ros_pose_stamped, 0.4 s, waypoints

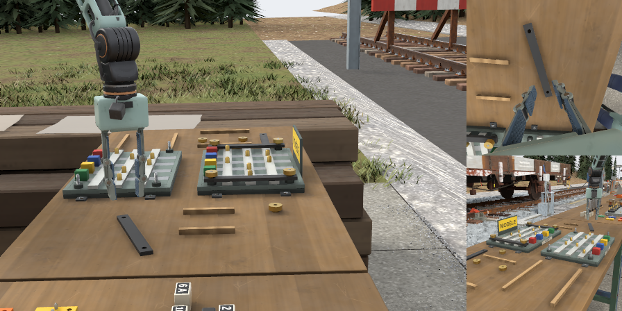R 471 -169 86, -1 -1 -100, -95 -32 1, 42. Base. Camera 667 -1386 439, 2 97 -24, 100 -2 -2
pose: {position: {x: 0.4712, y: -0.1688, z: 0.0861}, orientation: {x: 0.814, y: -0.581, z: -0.001, w: 0.004}}
gripper: {position: 0.0416}
base: {forward: 0.0000, left: 0.0000, turn_left: 0.000}

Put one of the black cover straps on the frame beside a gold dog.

pose: {position: {x: 0.4751, y: -0.2001, z: 0.0646}, orientation: {x: 0.817, y: -0.576, z: 0.003, w: 0.005}}
base: {forward: -0.0001, left: 0.0001, turn_left: 0.000}
